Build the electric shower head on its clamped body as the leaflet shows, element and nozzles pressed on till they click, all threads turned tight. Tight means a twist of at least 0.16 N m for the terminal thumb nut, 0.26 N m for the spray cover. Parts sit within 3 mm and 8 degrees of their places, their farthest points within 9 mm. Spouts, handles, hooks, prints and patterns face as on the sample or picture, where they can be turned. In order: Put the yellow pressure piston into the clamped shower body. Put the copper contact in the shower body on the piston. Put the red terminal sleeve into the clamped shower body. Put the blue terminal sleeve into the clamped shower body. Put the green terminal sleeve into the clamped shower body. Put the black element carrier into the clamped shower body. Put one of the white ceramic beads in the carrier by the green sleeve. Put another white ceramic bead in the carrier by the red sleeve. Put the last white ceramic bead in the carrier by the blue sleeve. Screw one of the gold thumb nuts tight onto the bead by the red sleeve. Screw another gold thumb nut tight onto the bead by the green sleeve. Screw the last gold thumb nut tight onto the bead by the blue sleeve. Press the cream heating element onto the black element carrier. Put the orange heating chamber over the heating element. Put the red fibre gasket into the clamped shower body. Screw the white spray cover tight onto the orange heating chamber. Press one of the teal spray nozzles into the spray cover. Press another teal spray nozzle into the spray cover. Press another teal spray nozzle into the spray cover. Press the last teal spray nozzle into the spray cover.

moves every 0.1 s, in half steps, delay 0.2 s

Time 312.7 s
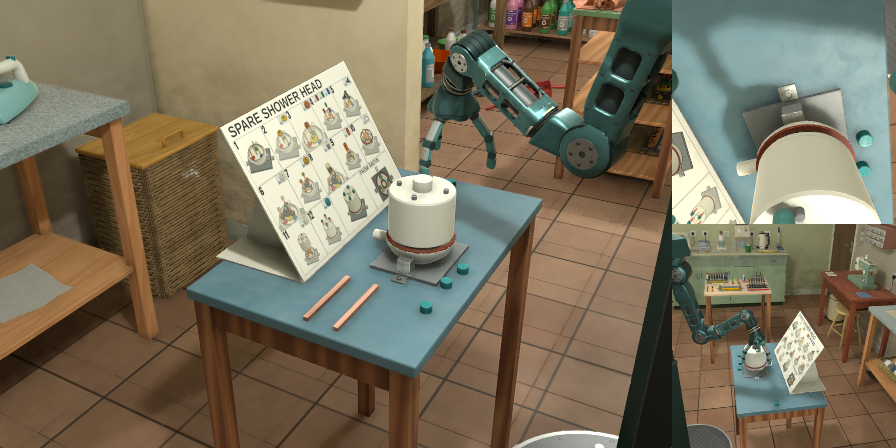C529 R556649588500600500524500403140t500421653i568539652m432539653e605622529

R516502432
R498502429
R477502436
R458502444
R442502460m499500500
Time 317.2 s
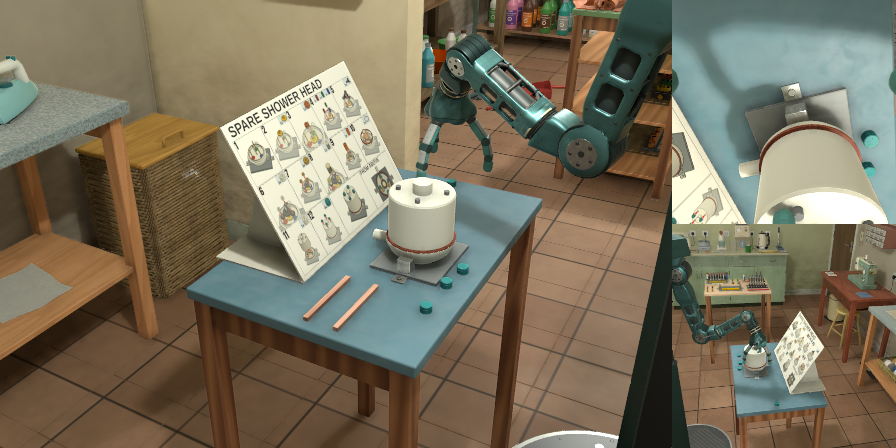C529 R551651589500600500523500403141t500421653i568539652m431540652e601620533

R493466485500492500500
R481462471500486500500m500500499
R467466449500478500500m499501499
R458476431500474500500
R450492419500472500500
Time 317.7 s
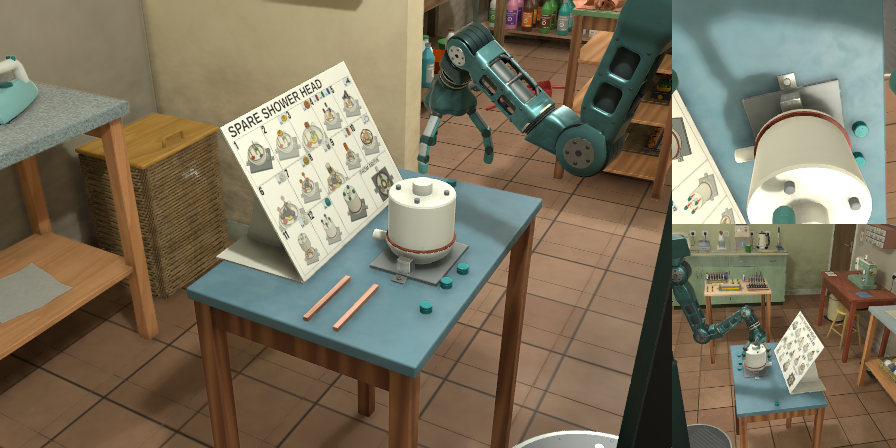C529 R549644585500600500530500405139t500421653i568539652m434538653e599620533

R450510419499472498500
R459530433497474500500
R472546451497478503500
R484560472497486503500
R493564488500492500500
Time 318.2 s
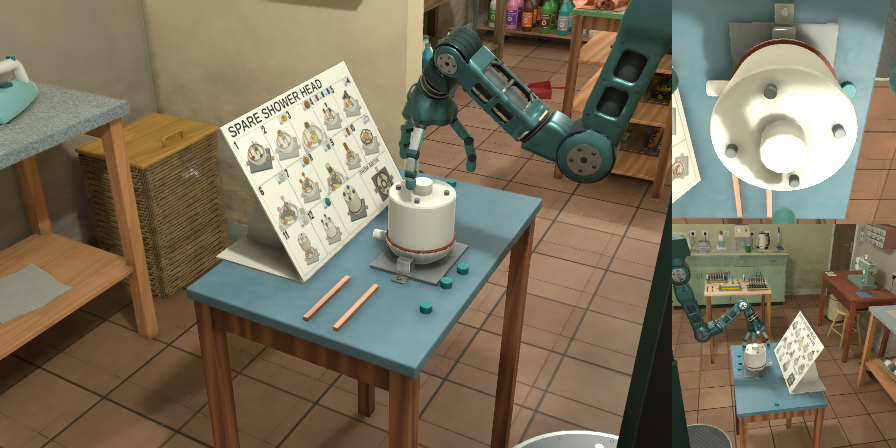C529 R537646566501600500553500415139t500422653i568539652m433539652e599621527

R497550497
R499532498
R502516499
R502506499
hold
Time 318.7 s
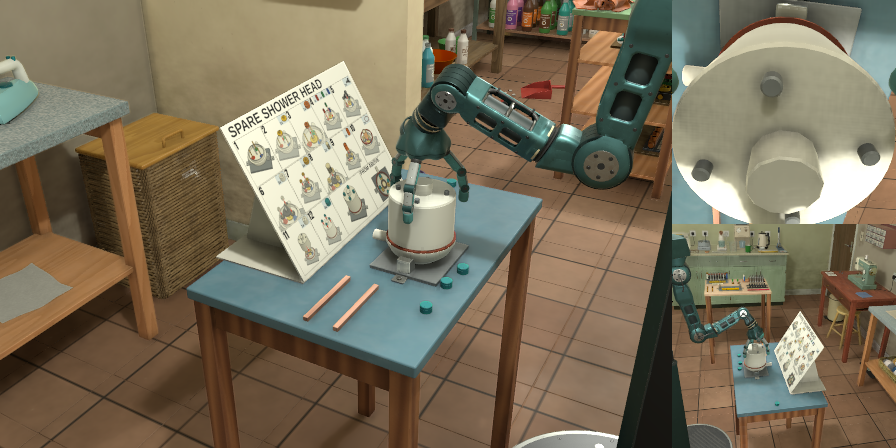C529 R535659563500600500557500418139t500422653i568539652m433539652e603622525

hold
Rt500505500i496497500m505497500
hold
Rt500504500i496498500m505497500
Rt500502500i496498500m504497500
Rt500502500i496498500m505497500
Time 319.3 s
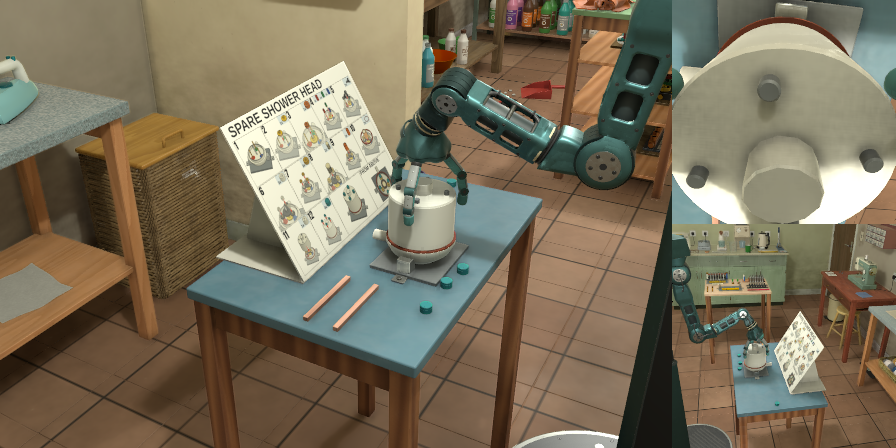C529 R535659563500600500557500418129t500427653i563537653m438536652e604622525

Rt500502500i496498500m505497500
Rt500503500i496498500m501500500
Rt500504499i499500500
Rt500501500i497498501m504498501
Rt500504501i492495501m510494501
Rt500508501i487493501m515492501
Rt500509501i487493501m515492501
R500500503500514500500i487493501
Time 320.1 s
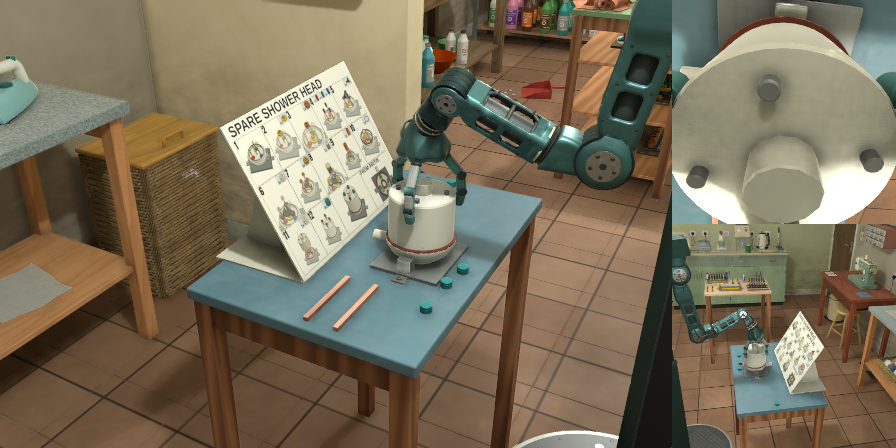C529 R535659563500600500557500418121t500430653i559534652m441534652e604622525

R500500503500540500500
R500500500500560500500
R500500500500568500500
R500500500500568500500
R501500502502568499500
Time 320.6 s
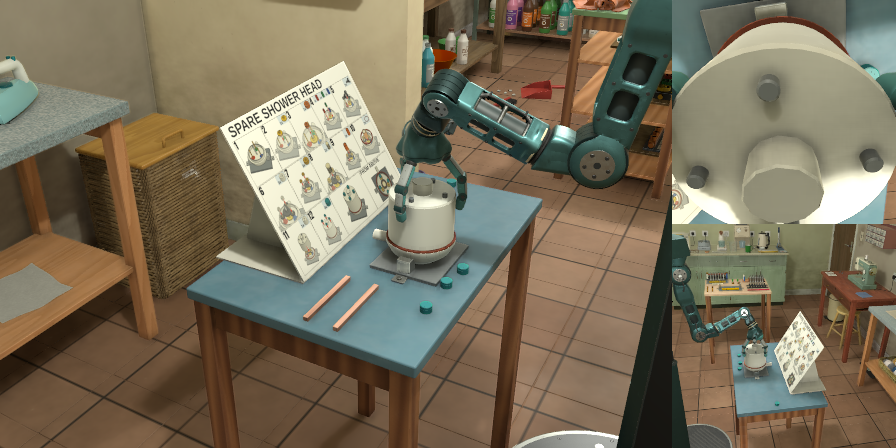C529 R535659563500600500524500403120t500430653i559534652m441534652e599621525

R500500503502554499500
R500500503500528500500
R501500502500512500500
hold
hold
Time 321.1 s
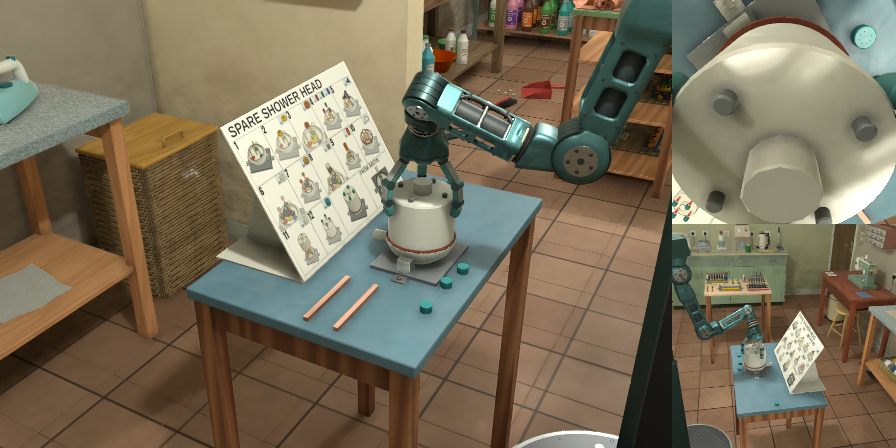C529 R535659562500600500489500401120t500430652i559534652m441534652e594620527

Rt500504501i494497501m507496501
Rt500499500i499500500m500500501
Ri501500500m499500500
R500500503500502500500t500498500i501501500m499500500
Rt500498500i502501500m499501500
R500500500t500497500i502501500m498501500
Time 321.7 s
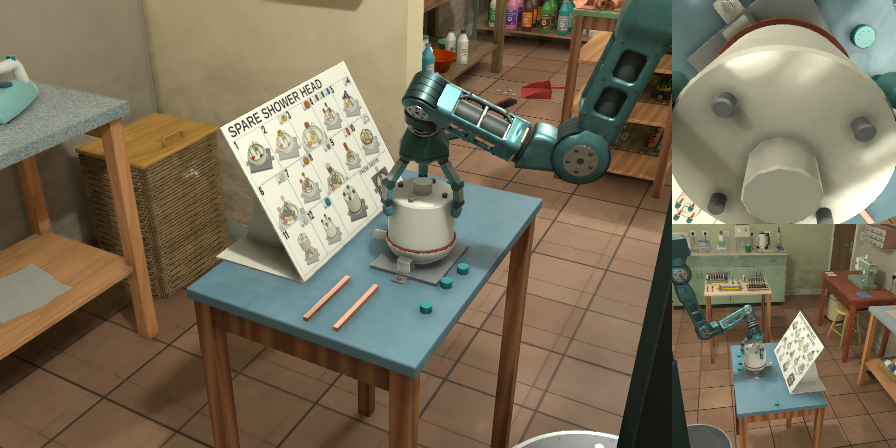C529 R535659563500600500488500401124t500429653i560535652m439535652e594620527

Rt500493500i508504500m493504500
Rt500495500i507504500
Ri504502500m496502500
hold
hold
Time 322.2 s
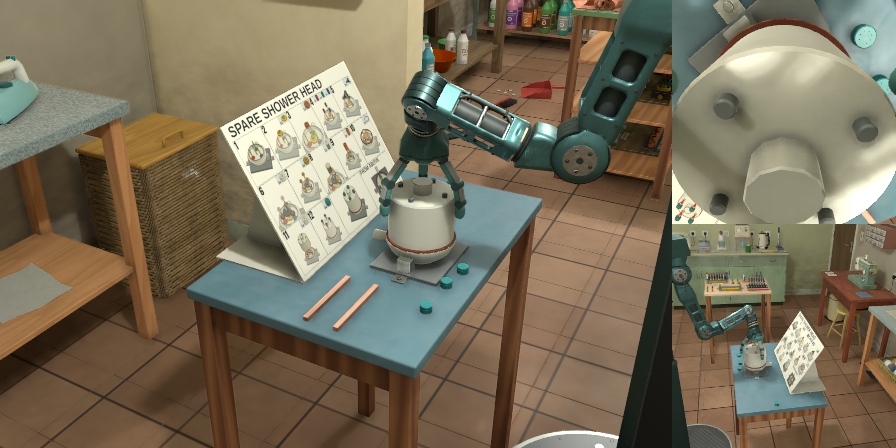C529 R535659563500600500487500401140t500422653i568539652m432539652e594620527

hold
R500500500500482500500
R500500500500450500500
R500498500500444500500
R500498500500468500500
R500500500
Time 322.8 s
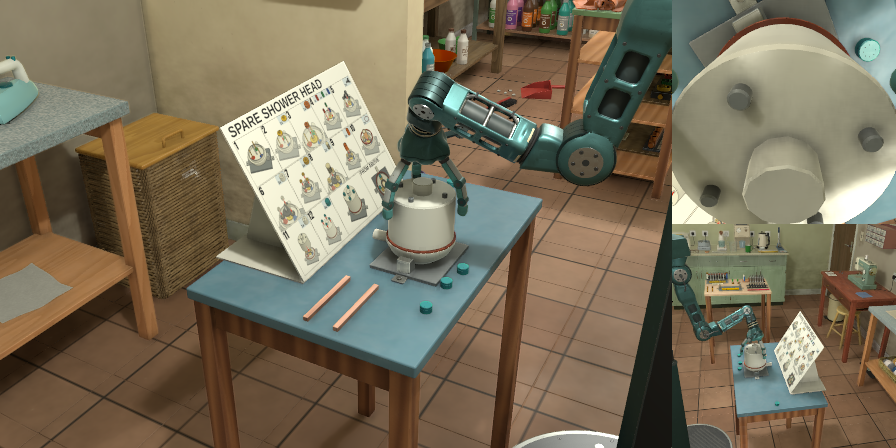C529 R535659563501600500514500401140t500422653i568539652m432539652e598621526

hold
hold
Rt500505500i495497500m505497500
hold
Rt500504500i495497500m505497500
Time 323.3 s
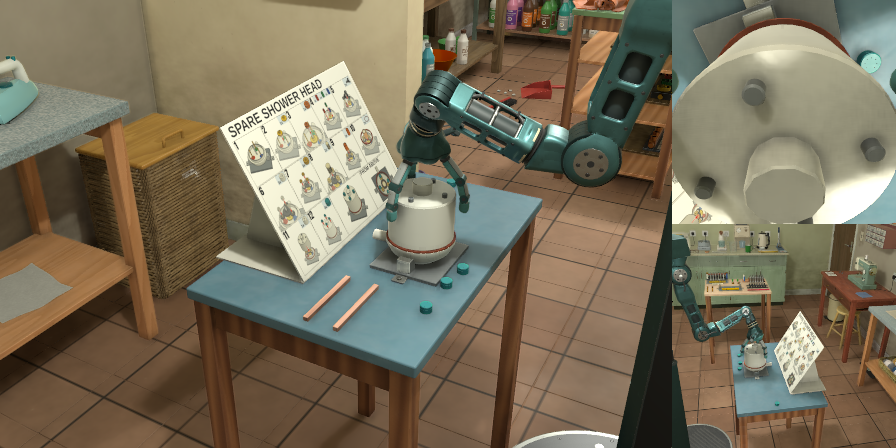C529 R535659563501600500518500402137t500423653i567538652m433539652e598621526

Rt500502500i496497500m505497500
Rt500502500i496497500m505497500
Rt500502500i495497500m505497500
Rt500503500i499500500m500500501
Rt500504500
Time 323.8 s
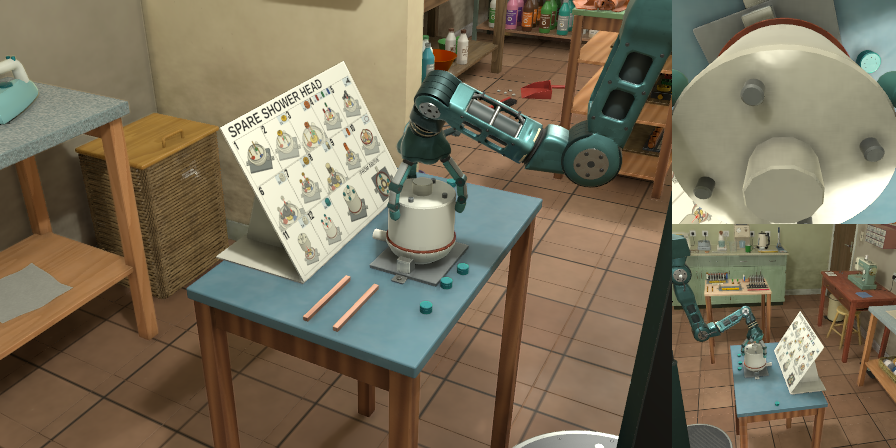C529 R535659563501600500518500402123t500429653i560535652m440535652e598621526

Rt500499500i498499501m502499501
Rt500506501i488493502m513493501
Rt500514501i478488501m523487500
Rt500520501i472484499m528484499
R500500500500518500500
R500500500500550500500
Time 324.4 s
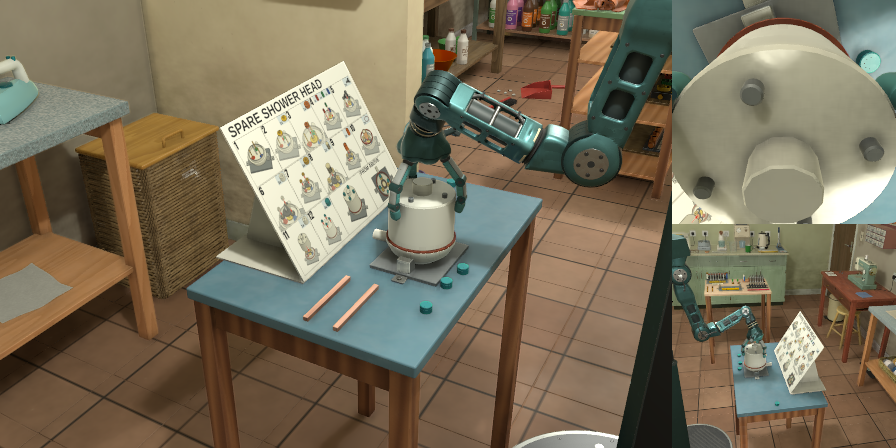C529 R535659563501600500518500402120t500431653i559534653m441534653e598621526

R500500500500576500500
R500500500501586502500
R500500503501572502500
R501500502500540500500
R501500502500518500500
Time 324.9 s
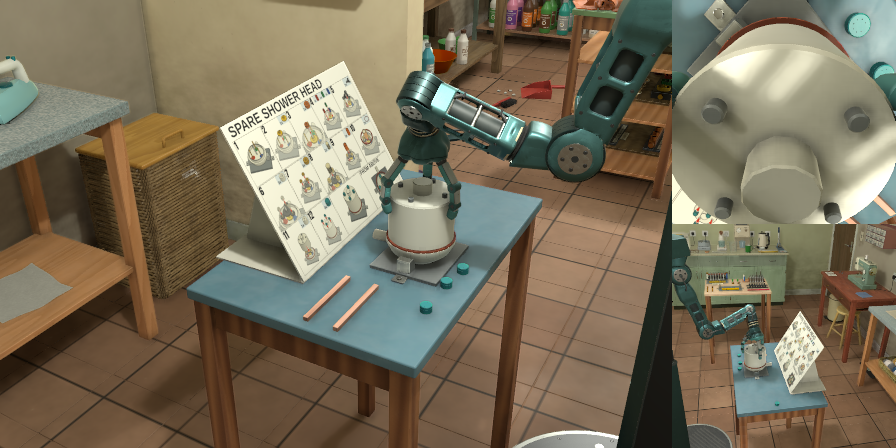C529 R535659562500600500466500406120t500430653i558534652m441534652e590618527

hold
hold
Rt500510501i487492501m513492501
Rt500499500i500500501m500500501
Ri501500500m499500500
Rt500498500i501501500m499500500
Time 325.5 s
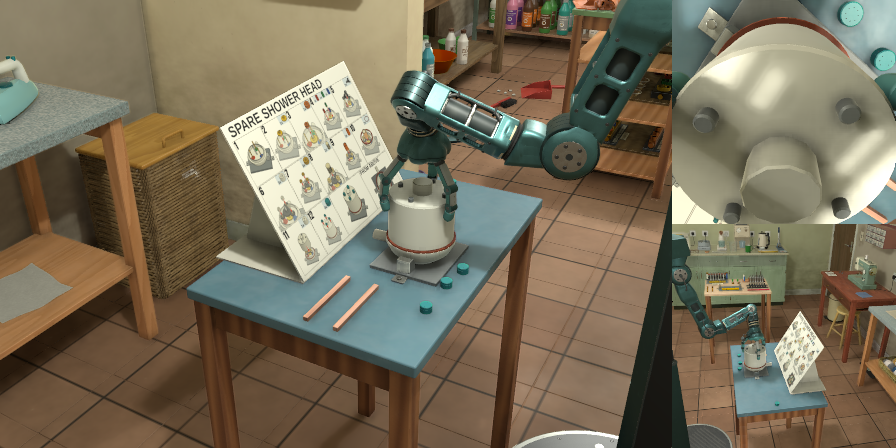C529 R535659563500600500461500408121t500430653i559534653m440535652e590618528

Rt500498500i501501500m499500500
Rt500497500i502501500m499501500
Rt500493500i507504500m493504500
Ri507504500
Rm496502500
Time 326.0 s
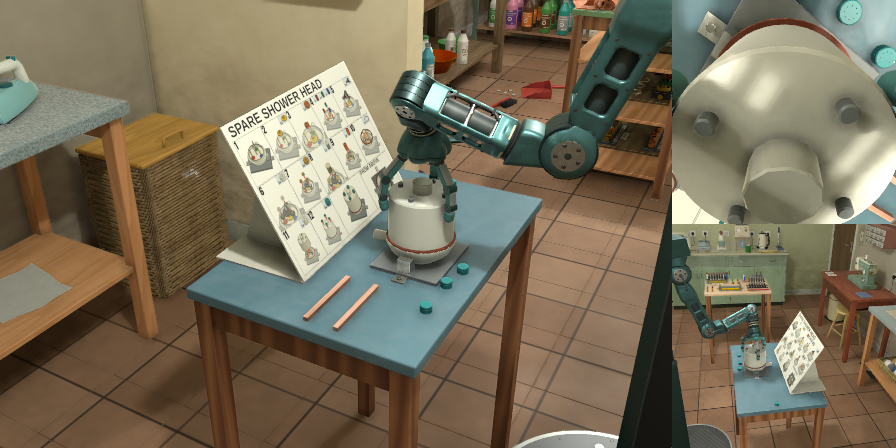C529 R535659563500600500458500409131t500425653i563536653m436537652e589618528

hold
hold
hold
R500496500500494500500
R500490500500482500500
R500480500500468500500
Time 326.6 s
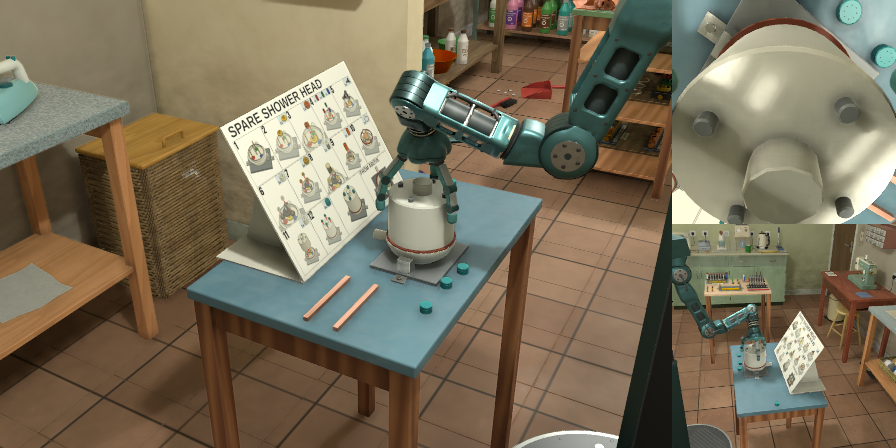C529 R535659563500600500460500408140t500421653i568539652m432539652e589618528

R500466500500454500500
R502454499500450500500
R500446500500458500500
R500450500500468500500
R500464500500480500500
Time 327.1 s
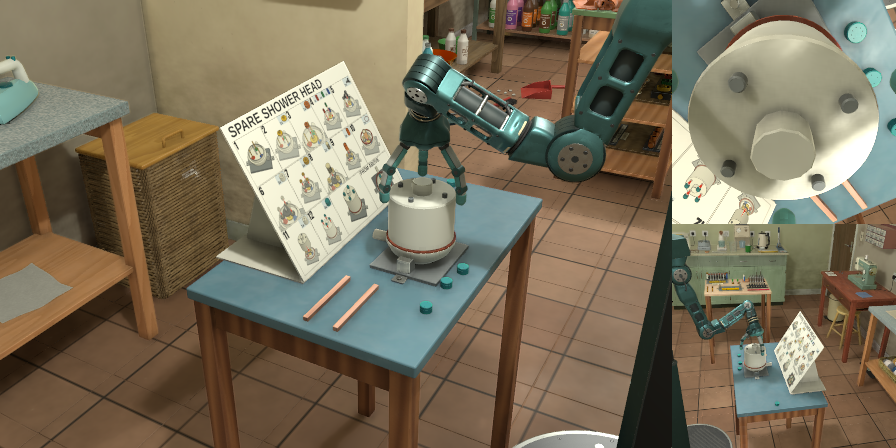C529 R535649563500600500496500400140t500421653i568539652m432539652e592619527

R500480500500488500500
hold
hold
hold
R512500495500502500500t500506500i495497500m505497500
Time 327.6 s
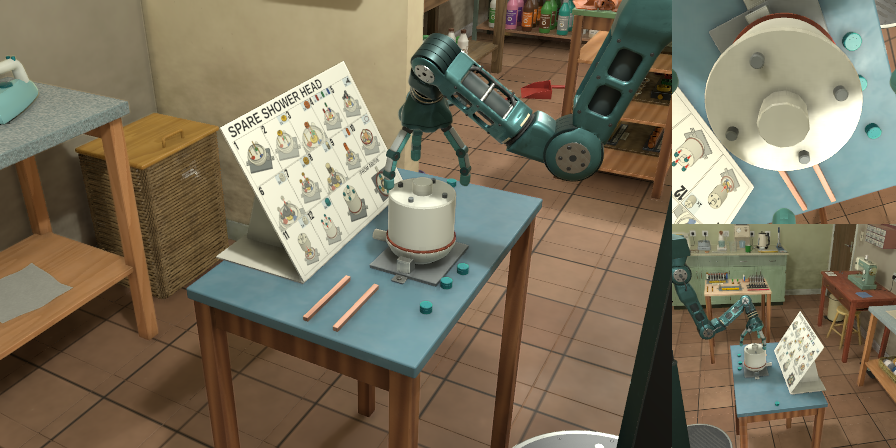C529 R535644563500600500507500400140t500421653i568539652m432539652e591619528

R526502491t500512500i490494500m510494500
R545504483500502500500t500511500i490494500m510494500
R565508474499502498500t500507500i490494500m510494500
R579518460t500504500i490494500m511494500
R582530452500500500500t500504500i490494500m510494500
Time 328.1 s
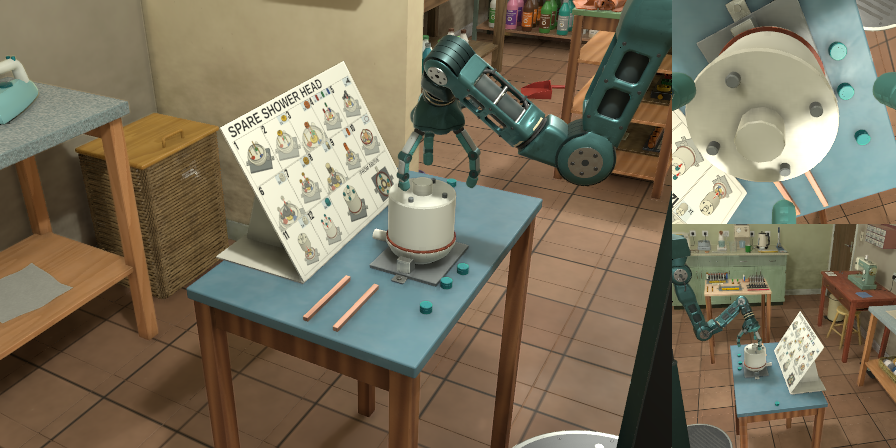C529 R544645559500600500505500400114t500434653i557533653m443533652e599621525

R570554459500504500500t500506500i496498500m504497500
R556578474500512500500t500508500i496498500m503498500
R536596483499520498500t500509500m502499500
R519602489500526500500t500505500i487493499m513492499
R508592494500526500500t500498500i499499500m501499500
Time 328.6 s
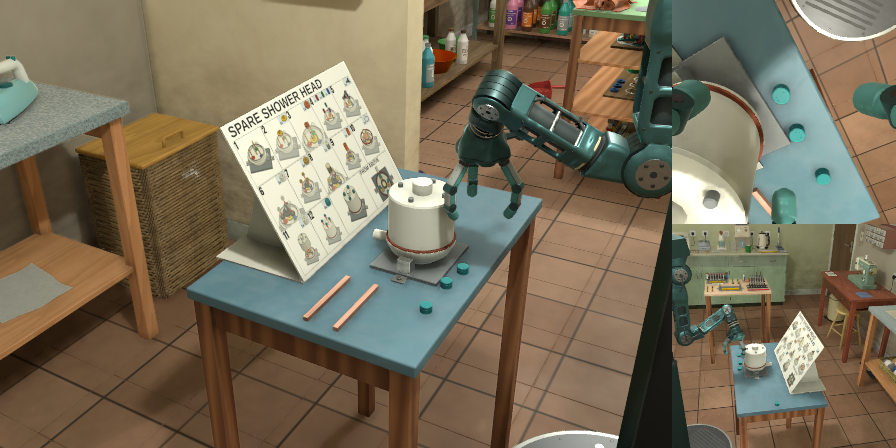C529 R561661550500600500497500400093t500444653i547527653m453527652e622623518

R503578497500522500500t500501499
R502556499500514500500
R502536499500508500500t500502500
R500516500
hold
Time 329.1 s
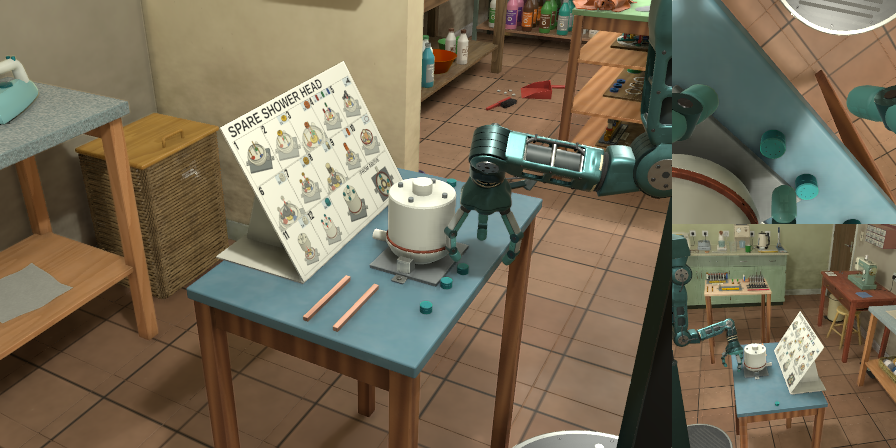C529 R562680549500600500480500402089t500446652i546526653m454526652e623622518

R500500500
R500500500
R500502500
R500510500
R500520500
R500528500
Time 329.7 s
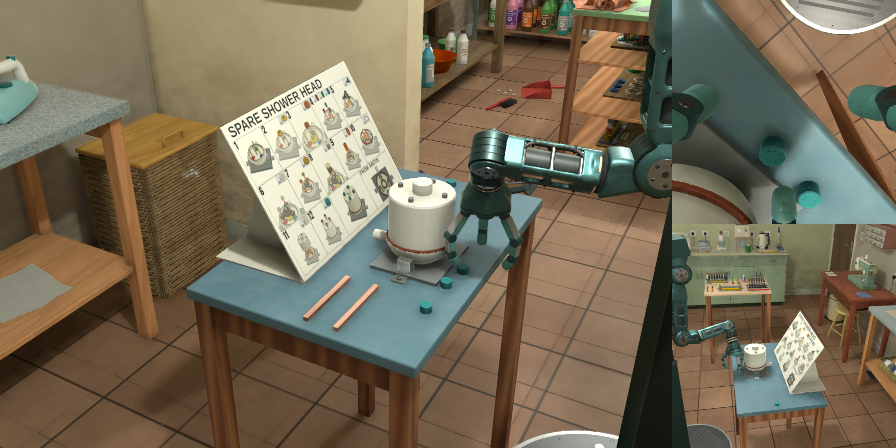C529 R562681549500600500480500402090t500446653i546526653m454526652e623622518

R500528500
R507518505
R512508511
R516502513
R516500513
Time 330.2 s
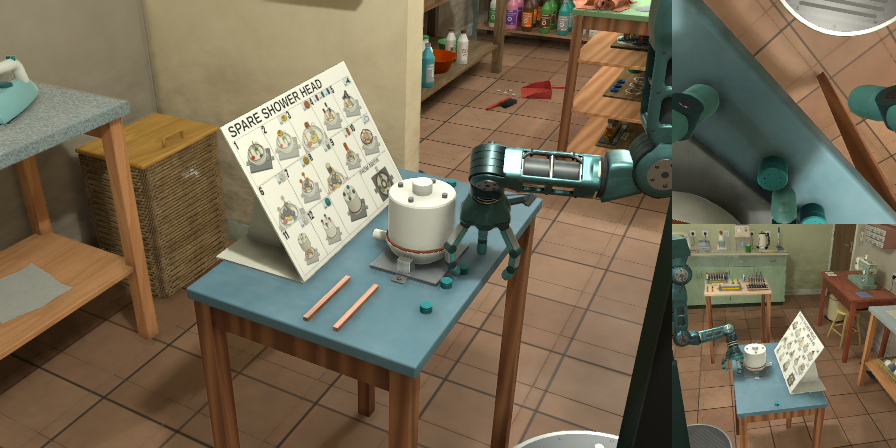C529 R564687550500600500480500402090t500446653i546526653m454526652e624622518

R516500513
R516500513
R516500513
R514500514
R514500514
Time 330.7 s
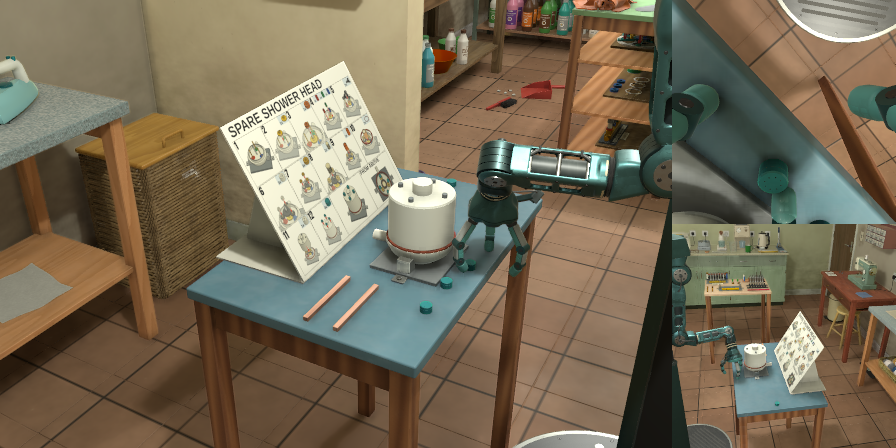C529 R568687554500600500480500402090t500446653i546526653m454526652e627622516

R516500513
R516500513
R516500513
R515500511
R512500511
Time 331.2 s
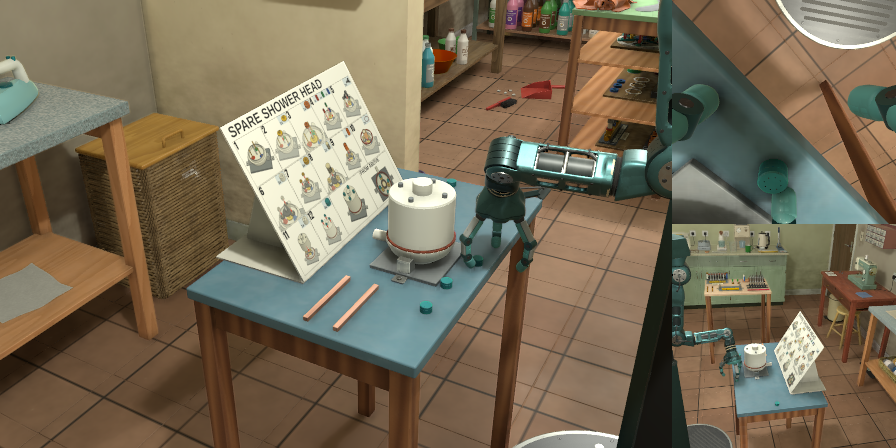C529 R572687557500600500480500402090t500446653i546526653m454526652e629622514

R506500508
hold
hold
hold
R500490500
R500480500
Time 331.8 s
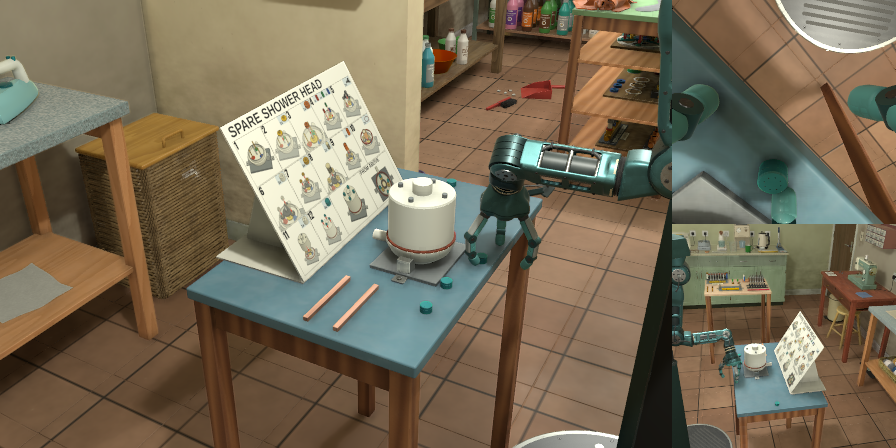C529 R574687559500600500480500402090t500446653i546526653m454526652e629622514

R500474500
R500476500
R502486499
hold
R500500500
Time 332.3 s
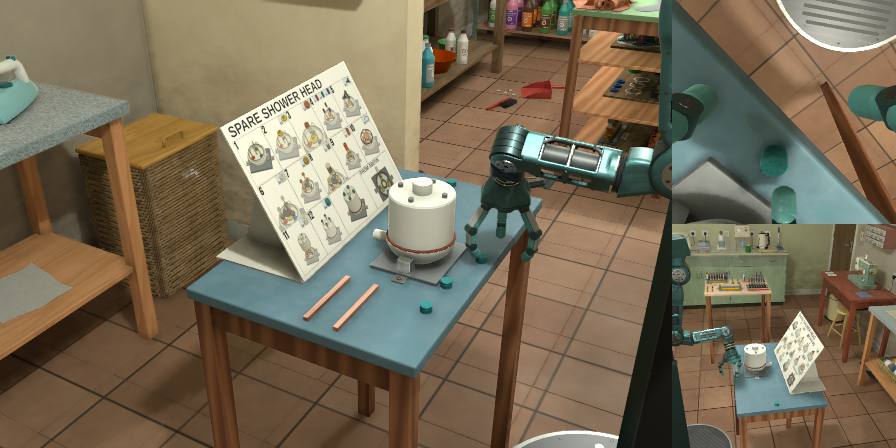C529 R574682559500600500480500402090t500446653i546526653m454526652e630621513

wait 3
R497498500t500505500i495497500m505497500
R492496499500498500500t500511500i490494500m510494500
R485492497500496500500t500512500i490494500m510494500
R479490497500494500500t500512500i490494500m510494500
R475490498500492500500t500512500i489494500m510494500
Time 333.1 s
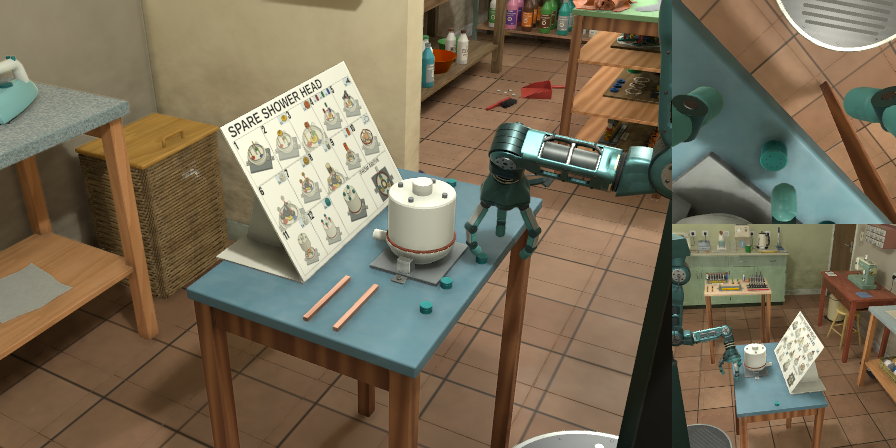C529 R573681559500600500481500402075t500454653i539523653m461523652e629622514

R473490496500492500500t500513500i489494500m510494500
R478490495500494500500t500511500i490494500m510494500
R483490496500496500500t500509497i489494496m511494496
R487498498500496500500t500502500i498499500m501499500
R493508498t500503499i496498499m503498499
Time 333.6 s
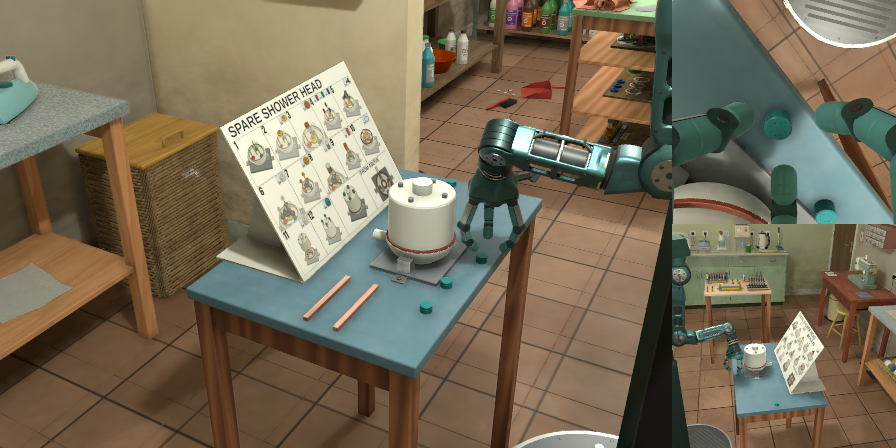C529 R567678558500600500487500401039t500473653i524514653m475514652e625622516

R497512500500498500500t500514495i484491493m516491493
R500512500t500500501i501500501m500500501
Rt500495502
hold
R500500500
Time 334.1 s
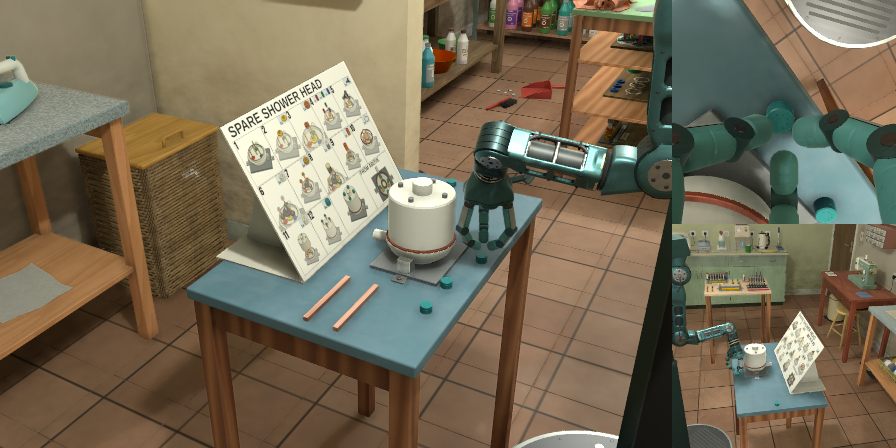C529 R565680557501600500489500401021t500480651i516509650m484509650e625622517

hold
R500502500
R500512500
R501524502
R500530503
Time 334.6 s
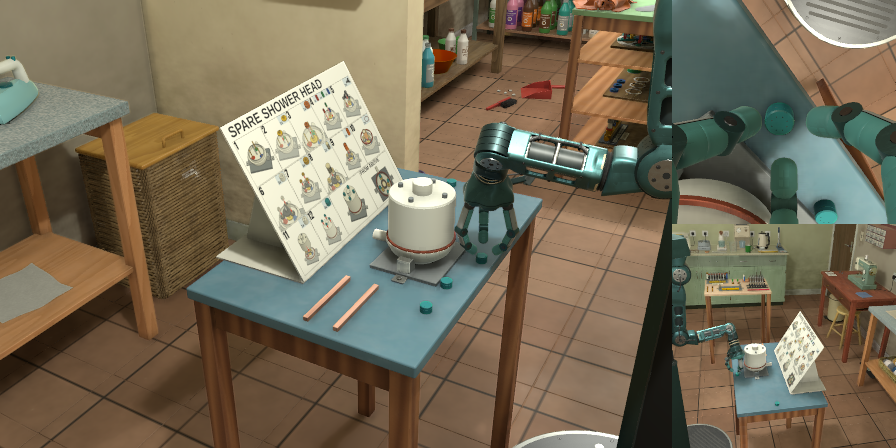C529 R565681557501600500489500401034t500475652i522513652m478513652e625622517

R500526500498500501500
R500514500
hold
hold
R500500500
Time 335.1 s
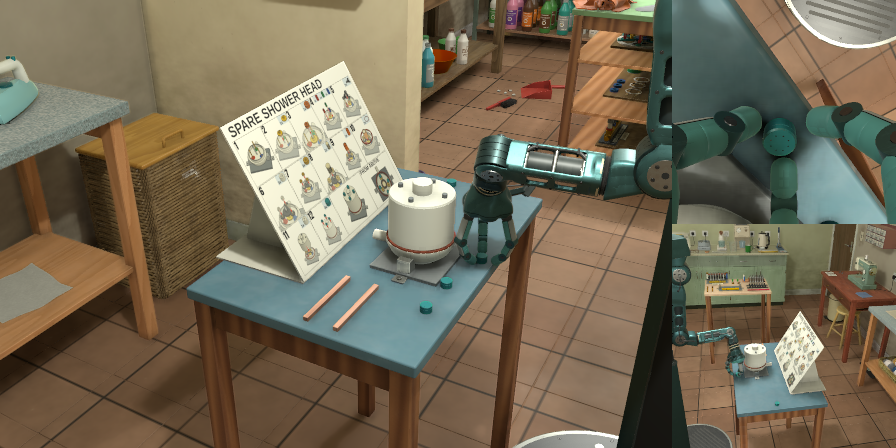C529 R565686558500600500489500401034t500475652i522513652m478513652e625622516

Rt500502500i498499500m502499500
Rt500505500i496497500m504498500
hold
Rt500505500i495497500m504498500
Rt500505500i495497500m504498500
Rt500505500i495497500m504498500
Rt500499500i495497500m501500500
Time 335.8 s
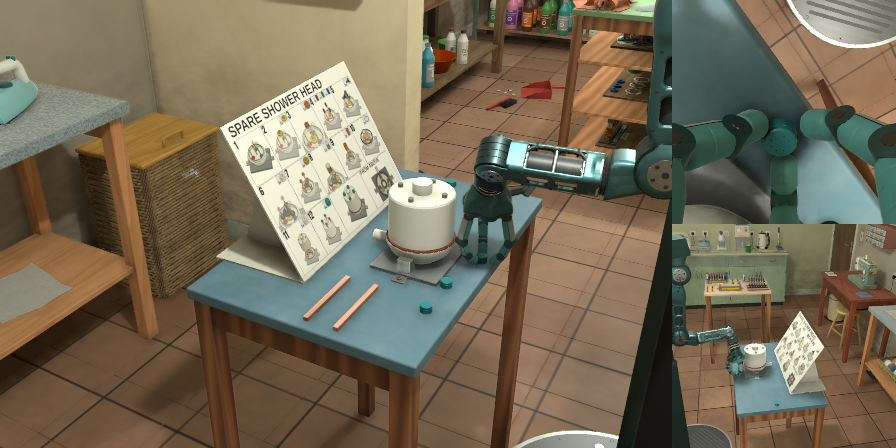C529 R565686558500600500489500401023t500481652i517510653m482510652e625622516

Rt500499500i498499500
Rt500511495i488493493m513492493
Rt500521490i477487484m524486485
Ri477487484m524486485
Rm524486485
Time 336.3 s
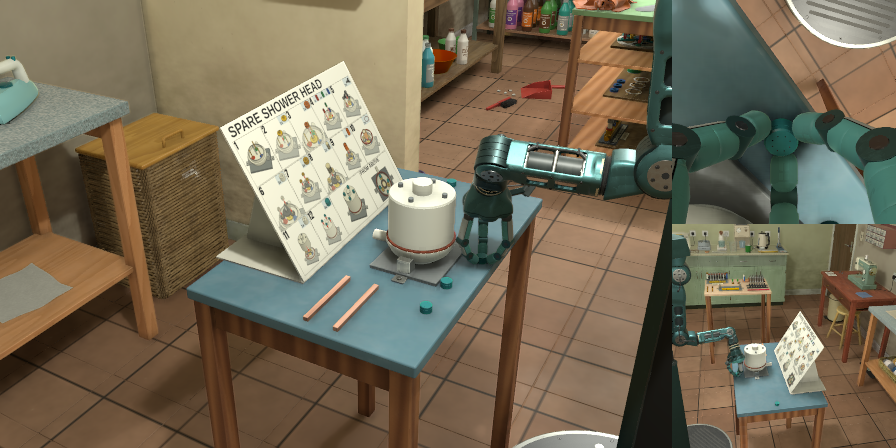C529 R565686558500600500489500401016t500483652i512507652m484509652e625622516

hold
hold
R500488500501500502500
R500472500501498502500
R497452497501490502500
R495434491501482502500
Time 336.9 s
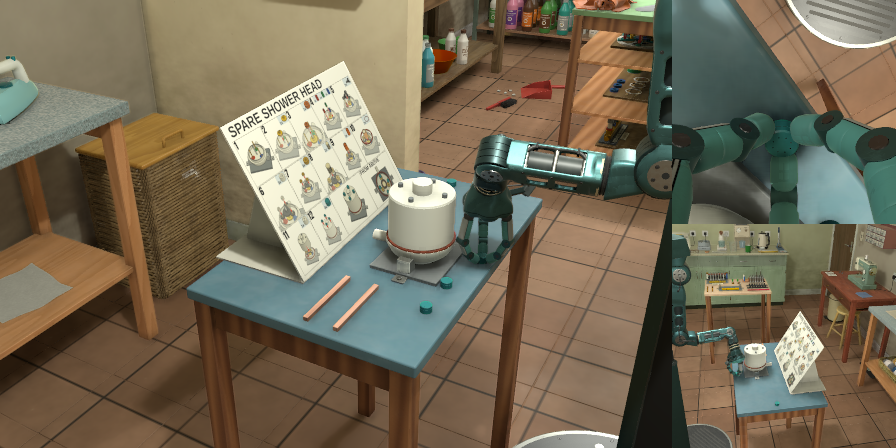C529 R565685558499600500489500401015t500484652i512507652m484509652e625622516

R487416488500476500500
R479404484499472496500t500519489i477487484m526486483
R471398488499474496500t500522487i474486481m529484480
R465400493499480498500t500524486i472484478m531483477
R452412499498486501500t500525485i470484477m533482476
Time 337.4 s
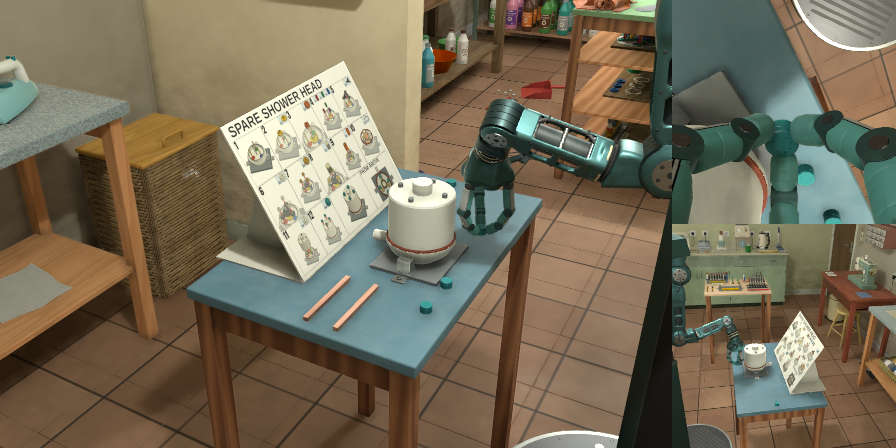C529 R562664555500600501508501400015t500484652i512507652m484509652e623622518

R443428504500492500500i470484477m533482476
R442450509t500522487i473486480m530484479
R449474511t500517491i479489486m524487485
R465496508i479489486m525487485
R485510504i478489486m525487485
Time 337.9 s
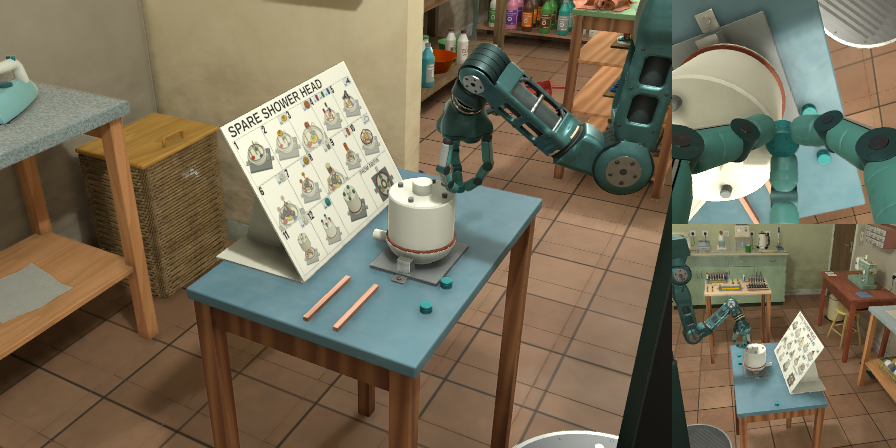C529 R550645555500600501517501401015t500485652i512507652m484509652e607622522

R496510501i478489486m525487485
Ri478489486m525487485
R500502500i478489486m525487485
Ri478489486m525487484
Ri478490486m525487484
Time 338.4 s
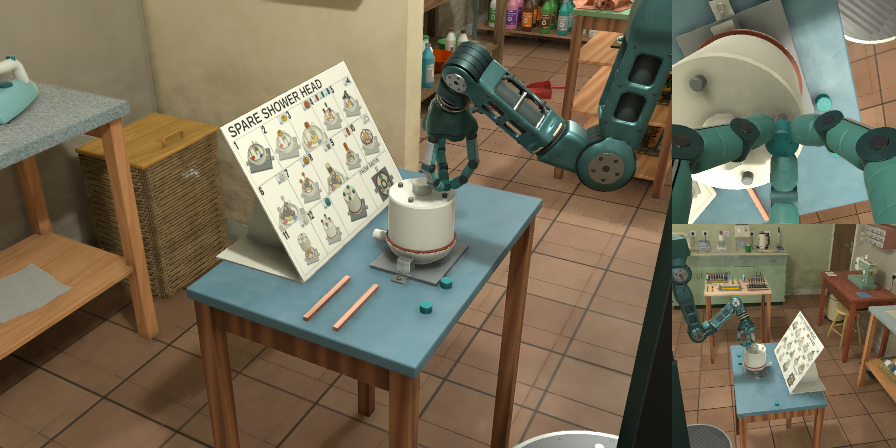C529 R545646556500600500517500401015t500484652i512507652m484509652e603622523

R501506502i478490486m525487484
R501514502i478490486m525487484
R503518500i478490486m525488484
R500518500i478490486m525488484
R500518500i478490486m525488484
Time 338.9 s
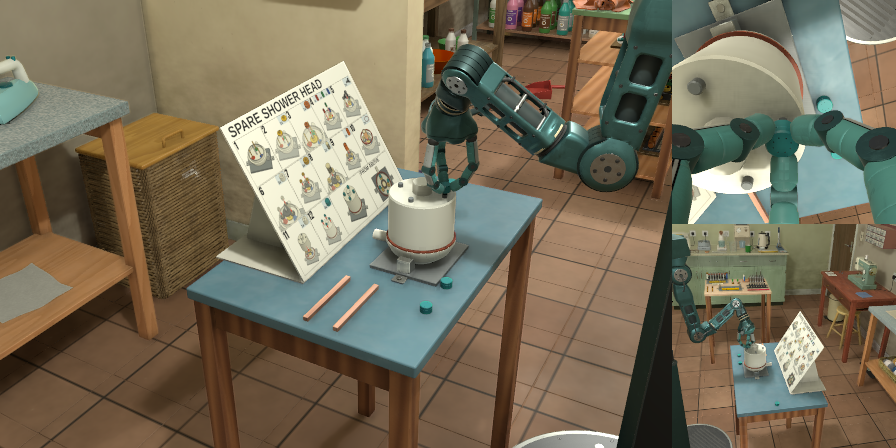C529 R546648557500600500517500401015t500484652i512507652m484509652e605622523

R500522500t500520489i475488484m528486482
R500528500t500523487i473487481m530485480
R500530500t500525485i471483476m531482477
R500528500
Ri471483477
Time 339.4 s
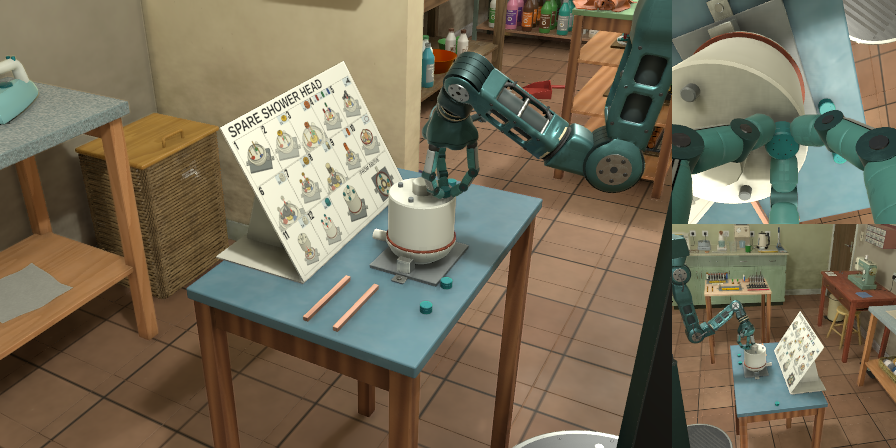C529 R546650557499600501517501401014t500485651i512507651m484509651e606622523

R500514500
R500506500
R500502500
R500496500499500498500
R500496500
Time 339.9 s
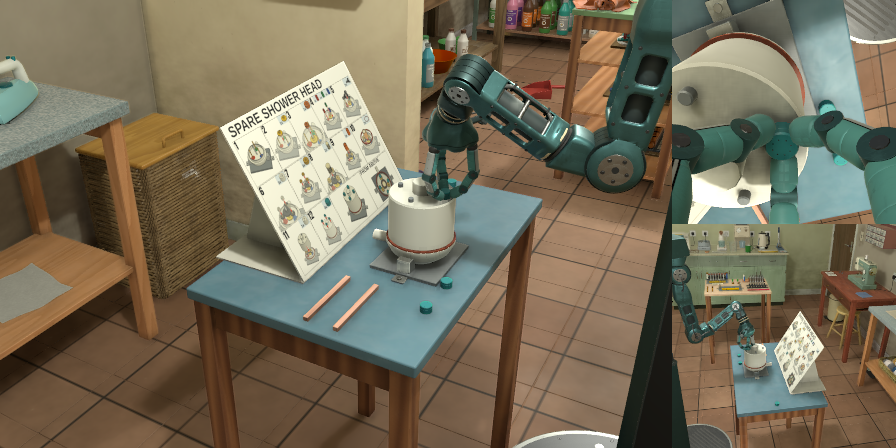C529 R546651557499600501517501401014t500485651i511507651m484509651e606622523

Rt500522487i473485480m529483480
Rt500523486i472484478m530483479
Rt500525485i471483477m532482477
Rt500519490i477487484m525486484
Rt500507497i492495496m509495496
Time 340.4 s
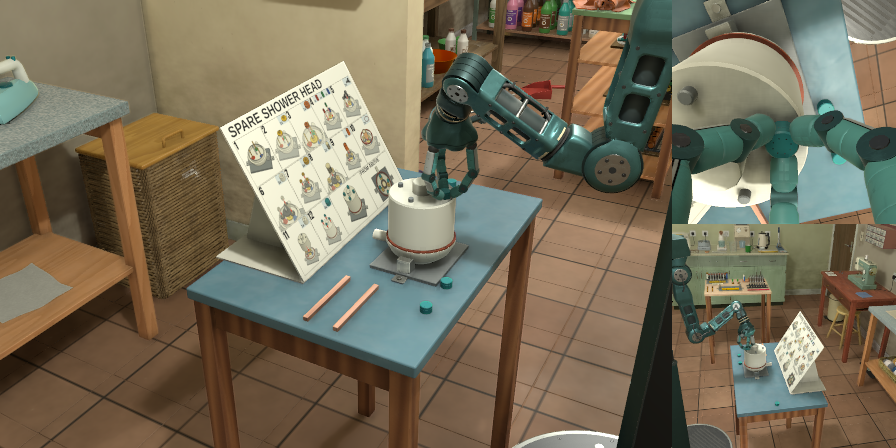C529 R546650557500600500517500401016t500484652i512507652m483510652e606622523

Rt500499500i501500500m499500500
Rt500499500
Rt500499499i501501499m499501499
Rt500498499i501501499m499501499
Rt500496500i505503500m497502500
Rt500495501i506503501m496502501
Rm498501501
hold
R500498500m501500500
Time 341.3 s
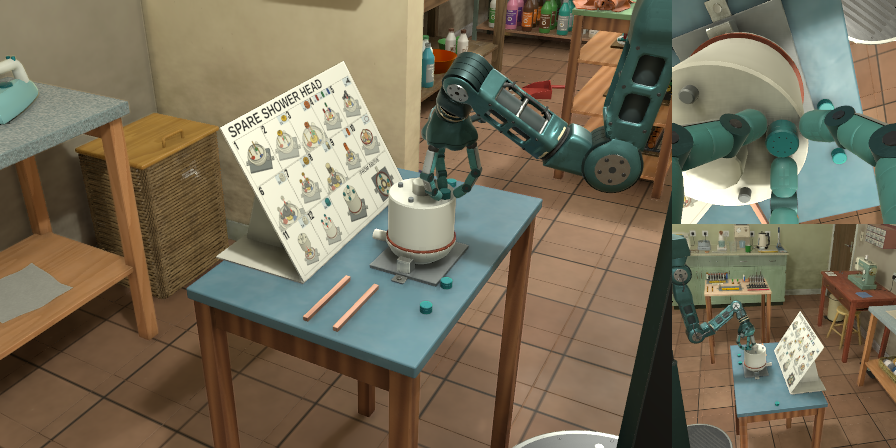C529 R546650557500600500517500401029t500477652i519511652m479512652e605622523

R499490498i501501500
R497480497
R497476497
R497478500
R497486500
